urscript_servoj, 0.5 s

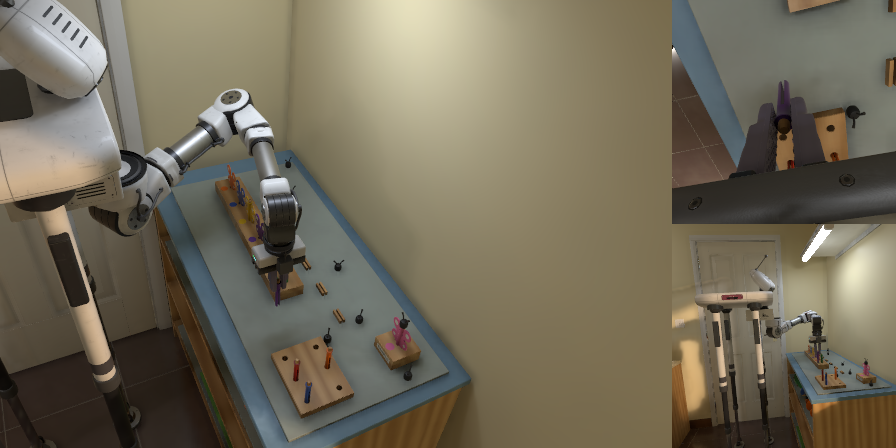R joints -30 106 84 131 74 84 -11, 522 -220 154, 1 -1 -100, 100 0 1, 13. Torso joints 620. Base. Camera 155 -1020 1117, 40 64 -66, 88 -46 9
servoj([-0.5164, 1.8491, 1.4599, 2.2813, 1.2961, 1.4674, -0.1947])
rq_move(224)
set_torso([0.620])
set_base([0.000, 0.000, 0.0000])

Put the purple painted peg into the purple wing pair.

servoj([-0.9254, 1.7964, 1.3223, 2.3492, 1.2397, 1.5827, 0.1271])
rq_move(255)
